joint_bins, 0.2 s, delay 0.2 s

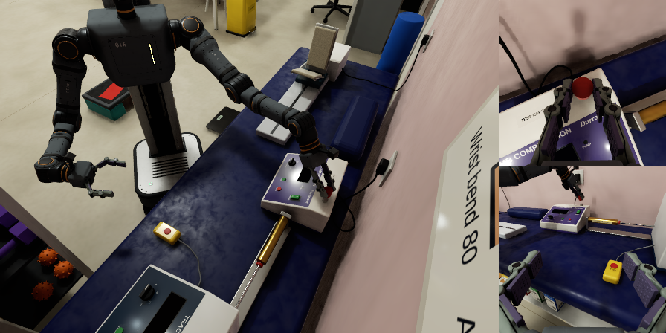R joints 10 22 96 103 -70 111, 545 -115 803, 34 94 -7, 94 -34 -5, 106. L joints 61 26 42 10 -63 5, 758 526 811, 61 27 -74, 41 -91 0, 27. Torso joints 505. Camera 1199 115 1561, -61 20 -77, 27 96 3

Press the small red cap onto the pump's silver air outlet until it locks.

128 128 128 128 128 128 255 128 128 127 128 129 128 0 128
